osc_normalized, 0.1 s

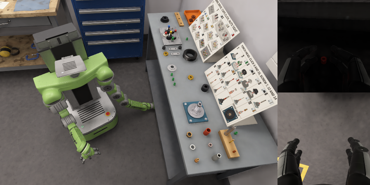R 429 -161 267, 0 0 -100, 0 100 0, 126, tips 18 -74 147, 18 74 147, -18 74 147, -18 -74 147. L 249 753 32, 28 93 -24, 96 -29 0, 36, tips 19 26 147, 18 -26 147, -18 -26 147, -18 26 147. Base. Camera 916 -38 1761, -46 30 -83, 52 86 2

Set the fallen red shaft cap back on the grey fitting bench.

[0.000, 0.000, 0.000, 0.000, 0.000, 0.000, -1.00, 0.000, 0.000, 0.000, 0.000, 0.000, 0.000, 0.000, 0.000, 0.000, 0.000, 0.000, 0.000, 0.002, -0.002, -0.003, 0.000, 0.000, 0.000, 0.43, 0.000, 0.000, 0.000, 0.000, 0.000, 0.000, 0.000, 0.000, 0.000, 0.000, 0.000, 0.000, 0.000, 0.000, 0.000]
